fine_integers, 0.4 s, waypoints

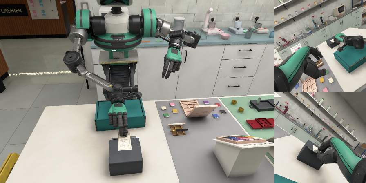R 727 2 940, 68 1 -73, 73 0 68, 0, tips 16 45 123, 24 57 126, 6 58 123, -10 41 57, -22 41 52. L 480 220 1071, 21 -30 -93, -96 12 -26, 41, tips 15 -19 124, 23 -75 125, 6 -75 125, -10 -41 66, -21 -39 59. Base. Camera 1266 3 1485, -84 9 -54, 10 99 0
72735,238,93955,17773,17925,7116,0,1556,4547,12286,2373,5652,12580,637,5797,12347,-966,4139,5724,-2161,4131,5171,47952,21970,107131,19727,-23292,5782,4111,1535,-1863,12393,2325,-7481,12483,595,-7468,12499,-965,-4066,6567,-2093,-3926,5925,0,0,0

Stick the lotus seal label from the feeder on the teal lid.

72952,245,95020,17767,17946,7101,0,1627,5372,11991,2235,4882,12334,628,5645,12290,-1046,4199,5628,-2135,4151,5144,47972,21980,107119,19727,-23290,5781,4095,1546,-1842,12396,2327,-7467,12480,591,-7398,12493,-966,-4063,6573,-2069,-3929,5932,-4,-8,1
